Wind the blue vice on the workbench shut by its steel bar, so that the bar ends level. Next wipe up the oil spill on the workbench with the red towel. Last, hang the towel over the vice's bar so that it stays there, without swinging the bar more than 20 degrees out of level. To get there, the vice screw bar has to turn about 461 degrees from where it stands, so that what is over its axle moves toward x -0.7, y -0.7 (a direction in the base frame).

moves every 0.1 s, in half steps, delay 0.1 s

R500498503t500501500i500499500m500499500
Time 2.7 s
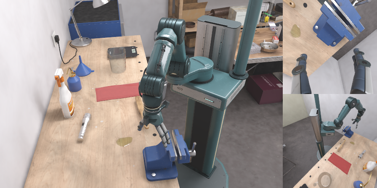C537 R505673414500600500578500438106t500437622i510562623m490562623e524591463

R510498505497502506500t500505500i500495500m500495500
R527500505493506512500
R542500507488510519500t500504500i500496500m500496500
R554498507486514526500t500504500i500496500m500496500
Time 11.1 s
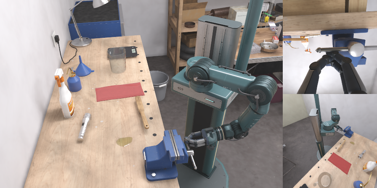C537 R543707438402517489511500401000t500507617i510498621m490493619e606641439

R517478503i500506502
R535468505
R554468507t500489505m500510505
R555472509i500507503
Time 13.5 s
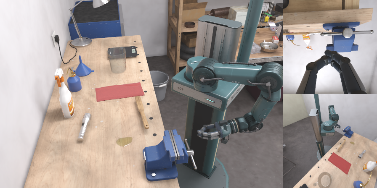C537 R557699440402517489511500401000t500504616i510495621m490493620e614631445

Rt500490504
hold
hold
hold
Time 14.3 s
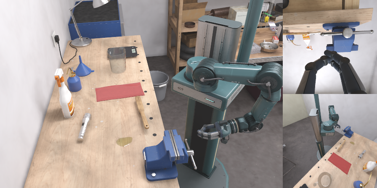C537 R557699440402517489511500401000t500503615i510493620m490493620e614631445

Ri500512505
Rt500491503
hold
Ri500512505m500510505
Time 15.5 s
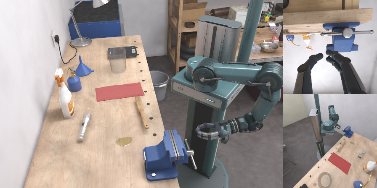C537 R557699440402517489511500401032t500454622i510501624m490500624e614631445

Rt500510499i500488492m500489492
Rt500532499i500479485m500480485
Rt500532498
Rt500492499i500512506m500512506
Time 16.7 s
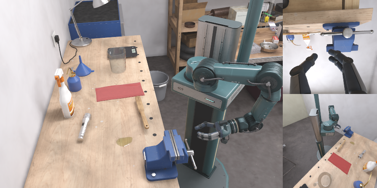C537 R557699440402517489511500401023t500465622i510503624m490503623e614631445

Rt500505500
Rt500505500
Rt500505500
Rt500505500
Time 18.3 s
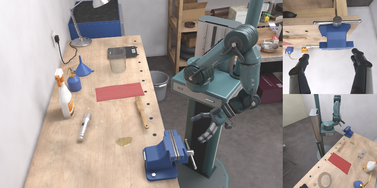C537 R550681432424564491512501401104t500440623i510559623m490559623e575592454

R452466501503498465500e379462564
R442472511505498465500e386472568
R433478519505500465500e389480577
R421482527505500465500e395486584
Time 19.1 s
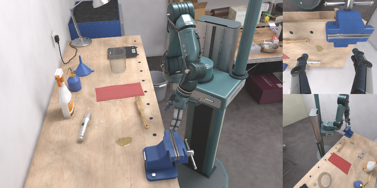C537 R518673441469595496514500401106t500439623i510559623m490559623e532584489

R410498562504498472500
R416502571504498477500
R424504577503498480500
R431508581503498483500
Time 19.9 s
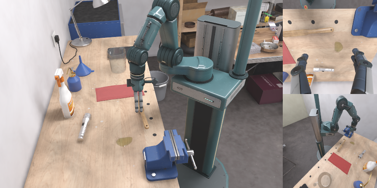C537 R487677476496600499515499401106t500439623i510559623m490559623e522584508

R456518596502500496500
R460520595502500496500
R464522596
R469522598
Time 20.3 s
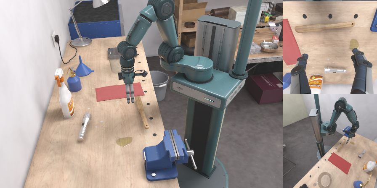C537 R477681497499600499515499401106t500439623i510559623m490559623e517586516

R474524598501500499500
R478526600
R483528598
R487528600
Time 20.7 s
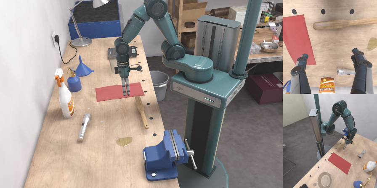C537 R472687519500600499515499401106t500439623i510559623m490559623e511588525

R490530600
R494530599
R494530599
R494530599
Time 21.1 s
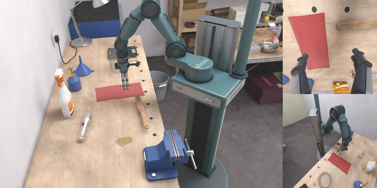C537 R470693539500600499515499401106t500439623i510559623m490559623e508591534

R496526586
R496520566
R499512540
R500504514e490504504
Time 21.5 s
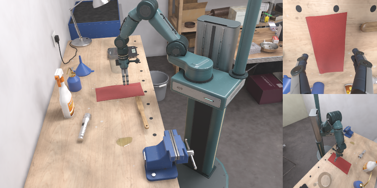C537 R469699556500600499515499401106t500439623i510559623m490559623e504597546

R500500500
R500500494501500499500
hold
hold
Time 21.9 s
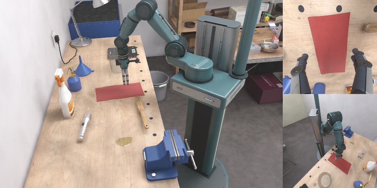C537 R469699557500600500516500401106t500439623i510559623m490559623e503597546

hold
R500498497
R500498494
R502498493
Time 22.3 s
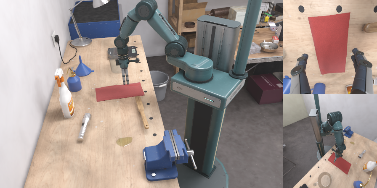C537 R469699557500600500515500401106t500439623i510559623m490559623e503597546

hold
hold
hold
R501522499
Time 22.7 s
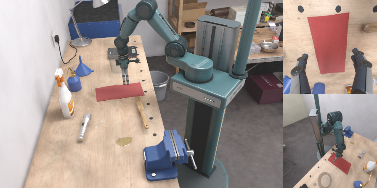C537 R469699557500600500515500401106t500439623i510559623m490559623e503597545

R502548496500498500500
R502568496
R502574496501498501500
R500562497501498501500
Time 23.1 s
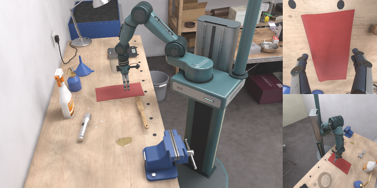C537 R470712556500600500517500401106t500439623i510559623m490559623e495605548

R500544497
R503530497
R503522497
R501512499
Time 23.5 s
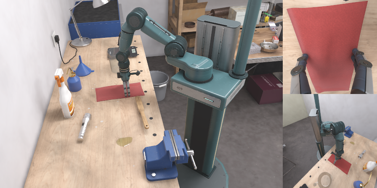C537 R470720556500600500517500401106t500439623i510560623m490560623e491610549

hold
Rt500501499
hold
Rt500504499i500495500m500495500
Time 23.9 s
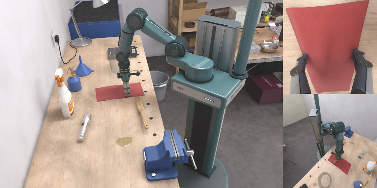C537 R470720556500600500517500401106t500439622i510560623m490560623e491610549

Rt500506500
R500504497i500494501m500494501
R501502499t500507501i500492501m500492501
R501502499i500492501m500492501
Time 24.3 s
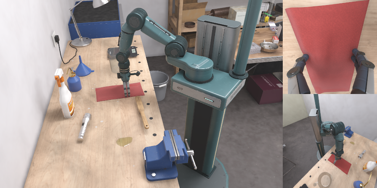C537 R470720556500600500517500401101t500443621i510558622m490558622e491611549

Rt500505501
Ri500493501m500493501
Rt500504501i500493501m500493501
Ri500493501m500493501
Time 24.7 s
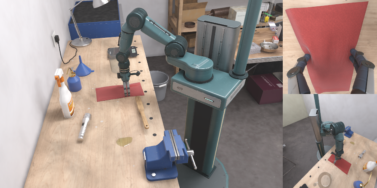C537 R470720556500600499517499401093t500445622i510553622m490553622e491610549

Rt500499501i500493501m500493501
Ri500493501m500493501
Ri500493501m500493501
Ri500493501m500493501
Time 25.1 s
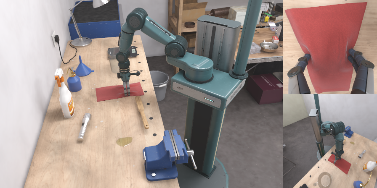C537 R470720556500600500517500401091t500445622i510550623m490550623e491610549

Rm500493501
Ri500493501
Rm500493501
hold
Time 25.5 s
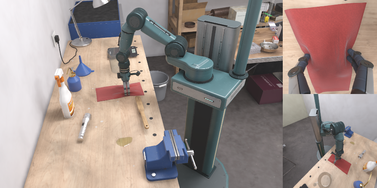C537 R470720556500600499517499401088t500444622i510547623m490547623e491610549

hold
Rt500510501i500494501m500494501
Rt500524501i500483500m500483500
Rt500538498i500473499m500473499
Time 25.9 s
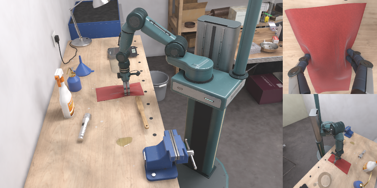C537 R470720556500600499517499401079t500450623i510544623m490544623e492610549

Rt500538495i500471497m500471497
Rt500532492i500475495m500475495
Rt500521491i500480494m500481494
Rt500522489i500475492m500475492
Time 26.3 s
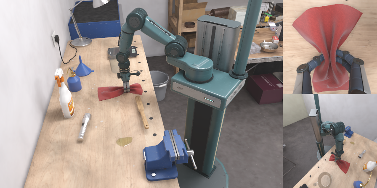C537 R470720556500600500517500401009t500490617i510513619m490513619e491611549

Rt500516492i500480494m500480494
Rt500513494
Rt500515493i500484494m500483494
Rt500517492i500483493m500483493
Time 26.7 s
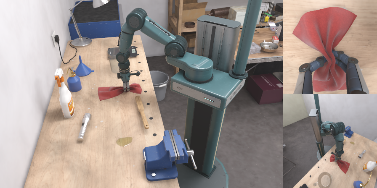C537 R470720556500600500517500402001t500492617i510507620m490507620e491611549

Rt500518491i500483492m500482492
R501498499t500519489i500482491m500482491
R501482499m500481491
R500460497t500520489i500482491m500481490
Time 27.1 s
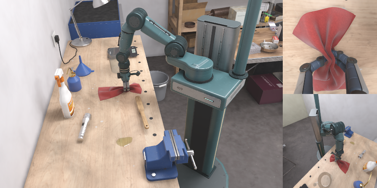C537 R470719556500600500517500401000t500491618i510506620m490507621e492609549

R497436494
R497418491t500520488i500482490m500481489
R495406489t500521488i500481490m500480490
R492400488m500480489
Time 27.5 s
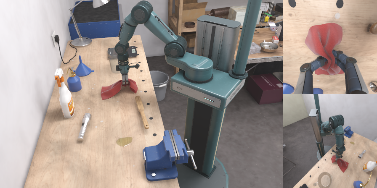C537 R469702555500600500517500401000t500492618i510506621m490506621e501598545

R492398486
R494398481t500521487i500480489m500479488
R498404466500500497500t500522487
R505416446500500494500
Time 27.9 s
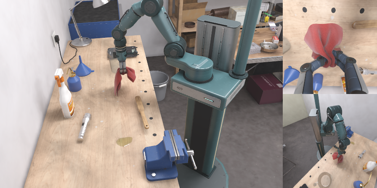C537 R467679551500600500517500401000t500491619i510505621m490506622e512589538

R512436425500502492500
R518456411502502490500
R522474403500502489500e515492464
R527488400500502489500e507494466
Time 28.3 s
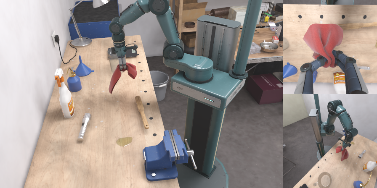C537 R471669532507600501516500401000t500492619i510505622m490506622e518586529

R530496401500502489500
R532498399500502489500
R532500399500502489500
R536502401500502489500
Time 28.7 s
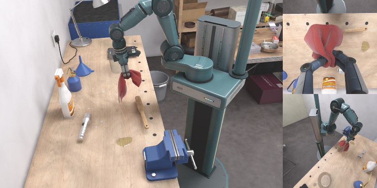C537 R478668511515599502514500401000t500492619i510505622m490506622e518585520

R537504402502502490500
R539506404502502490500
R541510407500502489500
R541512407499502490500
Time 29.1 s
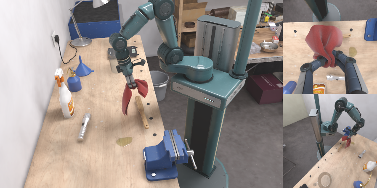C537 R486670489523597503513500401000t500492619i510505622m490506622e517585510

R543514408499502490500
R544514409502502490500
R543514408502502490500
R541514412500502492500
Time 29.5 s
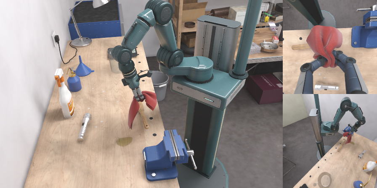C537 R495673469530595504512501401000t500492619i510505622m490506622e514586497

R535512429499502493500
R526506451497500494500
R514502476
R504500496
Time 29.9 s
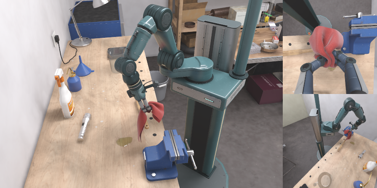C537 R501675457534594504511500401000t500492619i510505622m490506622e513588489

hold
hold
hold
hold
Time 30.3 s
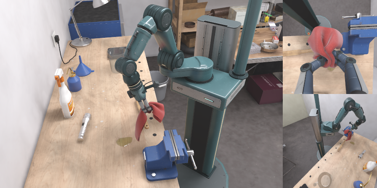C537 R501675457534594503511499401000t500492619i510505622m490506622e513588489

R501498504
hold
R501500504
hold
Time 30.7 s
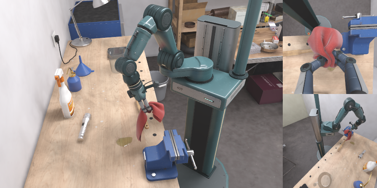C537 R501675457534594503511499401000t500492619i510505622m490506622e514588489

hold
hold
hold
hold
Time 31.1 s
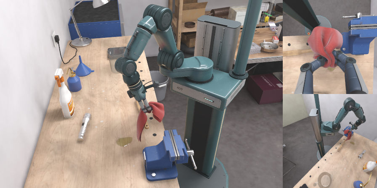C537 R501675457534594503511499401000t500492619i510505622m490506622e513588489

hold
hold
hold
hold
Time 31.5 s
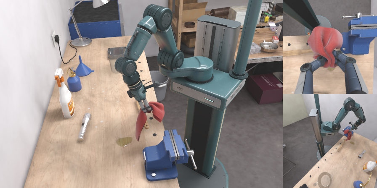C537 R501675457534594503511499401000t500492619i510505622m490506622e513588489

hold
hold
hold
hold
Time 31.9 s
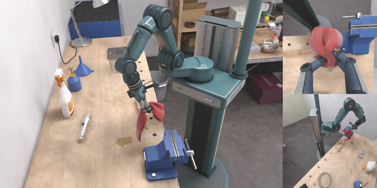C537 R501675457534594503511499401000t500492619i510505622m490506622e513588489

hold
hold
hold
hold
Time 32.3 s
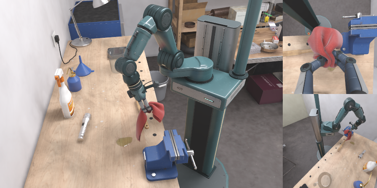C537 R501675457534594503511499401000t500492619i510505622m490506622e513588489

R491526503
R479556501
R463574496500502503500
R448580494500502506500
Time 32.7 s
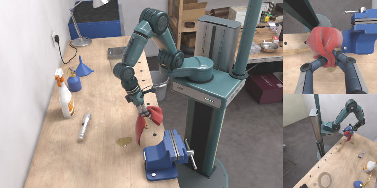C537 R496686457534594503511500401000t500492619i510505622m490506622e507592484

R429566495500500514500
R414544493498500521500
R407532491496500525500
R407532491495500527500
